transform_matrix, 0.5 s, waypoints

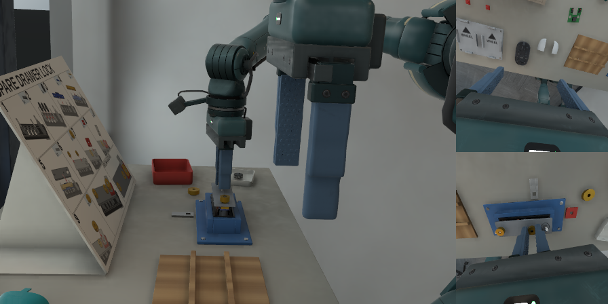R 455 -201 73, -1 0 -100, 16 -99 0, 15. L 438 342 253, 0 0 -100, 0 -100 0, 110. Base. Camera 521 709 360, -8 -97 -25, -100 7 5
right matrix: 0.987 0.158 -0.006 0.455 0.158 -0.987 -0.002 -0.201 -0.006 0.001 -1.000 0.073; gripper: 0.015
left matrix: 1.000 0.000 0.000 0.438 0.000 -1.000 0.000 0.342 0.000 0.000 -1.000 0.253; gripper: 0.110
base: 0.000 0.000 0.000

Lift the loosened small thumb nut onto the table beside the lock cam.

right matrix: 0.861 0.509 -0.003 0.455 0.509 -0.861 0.000 -0.201 -0.003 -0.002 -1.000 0.083; gripper: 0.000
